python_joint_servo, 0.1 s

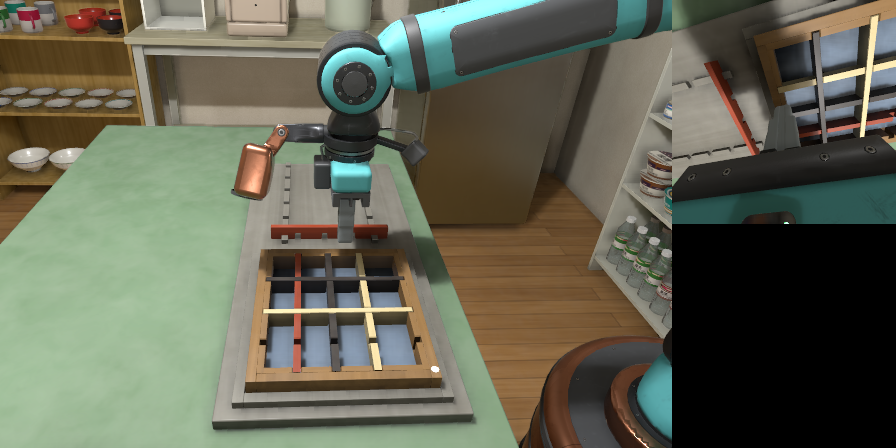R joints -17 7 100 0 73 -3, 688 196 880, 0 0 -100, -34 94 1, 0. Camera 544 765 1264, 23 -81 -53, -96 -29 4
arm.servo_j([-0.302, 0.122, 1.748, 0.005, 1.271, -0.050])
arm.gripper.move(0.000)

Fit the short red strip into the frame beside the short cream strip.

arm.servo_j([-0.203, 0.128, 1.748, -0.005, 1.265, -0.154])
